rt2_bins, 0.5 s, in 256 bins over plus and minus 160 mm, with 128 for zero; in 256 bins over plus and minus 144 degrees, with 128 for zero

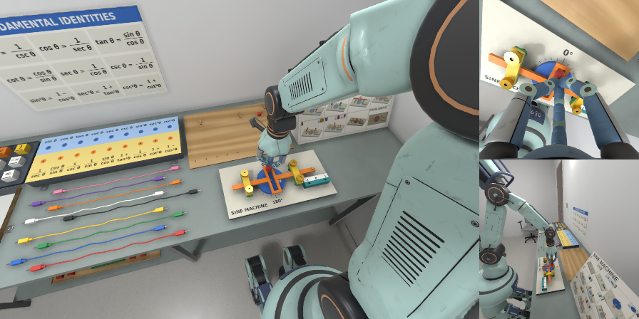R 355 15 97, 0 0 -100, -2 -100 0, 0, tips 0 -8 147, 7 4 148, -7 4 148. Base. Camera 45 193 635, 53 -13 -84, -24 -97 0

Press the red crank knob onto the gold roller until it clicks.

0 129 128 120 128 128 128 255 128 132 127 124 125 126 132 125 126 128 128 128
